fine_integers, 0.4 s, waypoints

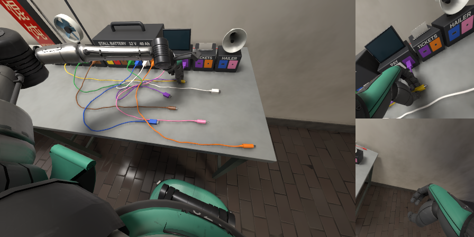R 393 -386 360, 1 1 -100, 96 -27 0, 24, tips 15 27 124, 24 66 125, 6 66 125, -10 40 66, -21 39 59. L 584 209 15, 8 -7 -99, -97 -25 -6, 7, tips 14 -34 124, 24 -56 126, 6 -55 125, -9 -40 59, -21 -40 54. Base. Head 21 46. Camera 161 29 387, 49 25 -84, 35 -93 -8
39286,-38583,35985,-24978,-18971,-200,2367,1516,2725,12430,2373,6554,12485,627,6630,12509,-976,4022,6602,-2126,3915,5941,58427,20919,1534,24674,-19202,1622,650,1441,-3418,12430,2372,-5603,12551,574,-5534,12471,-950,-4018,5919,-2094,-4048,5385,0,0,0,3706,8007

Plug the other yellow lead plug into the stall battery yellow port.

39424,-38565,35944,-24973,-18967,-182,2387,1521,2683,12398,2378,6590,12469,634,6702,12480,-979,3994,6560,-2097,3908,5930,57221,24715,6215,27223,-15588,1770,0,1730,-5323,11752,2154,-4563,12159,539,-4780,12128,-997,-4153,5651,-2078,-4056,5221,11,-5,-2,3694,8008
